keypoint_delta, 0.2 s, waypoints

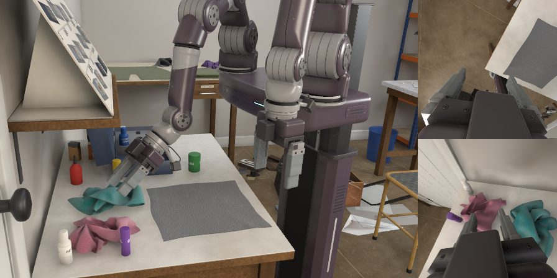R -208 460 900, -61 65 -44, -59 -1 81, 50. L 149 352 771, 0 100 0, -49 0 87, 94. Base. Camera 574, 1 35 94, 100 -3 0

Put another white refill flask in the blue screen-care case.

R492511460510500494504501490 L500500500 B500500500
